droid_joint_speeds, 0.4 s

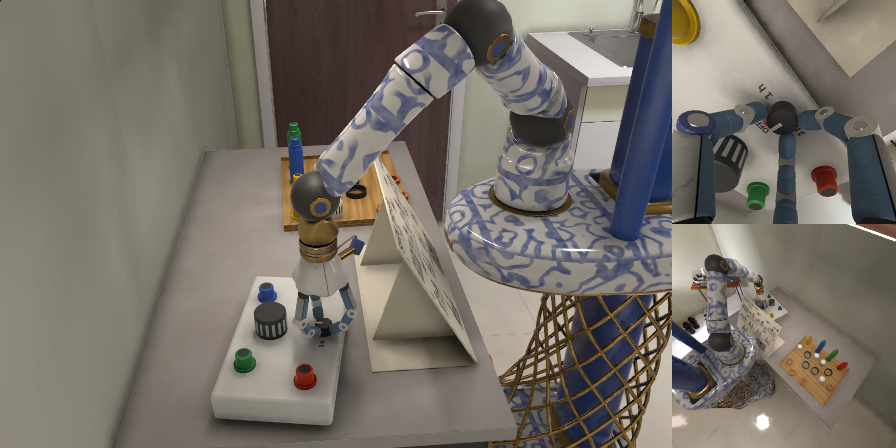R joints -48 47 -26 97 26 43 -93, 486 239 877, 0 -2 -100, -23 97 -2, 30, tips 0 -28 145, 15 15 142, -15 13 142. Torso joints 577. Base. Camera 494 1039 1552, -4 -86 -51, -100 6 -3

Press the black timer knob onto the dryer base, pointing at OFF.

[-0.02, -0.13, -0.04, 0.03, -0.07, 0.09, 0.04, 0.70, 0.000, -0.002, 0.005, 0.023, 0.000, 0.011, -0.024, 0.006, 0.011, 0.000, 0.000, 0.000, 0.000]
